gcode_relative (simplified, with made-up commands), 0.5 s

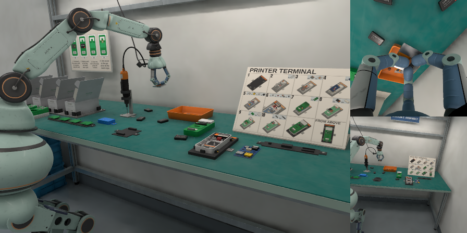R 559 -263 975, 12 0 -99, 99 0 12, 9, tips 0 -8 132, 13 7 132, -13 7 132. Base. Camera -577 -1121 1172, 80 54 -25, 55 -83 -4

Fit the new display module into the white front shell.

G91 G1 X-73.1 Y-61.0 Z-29.2 A-0.1 B-0.5 C-0.1 S0.0
M100 (thumb) 0.0 0.9 -1.1
M100 (index) -2.0 -1.1 -1.0
M100 (middle) 2.0 -1.0 -1.0
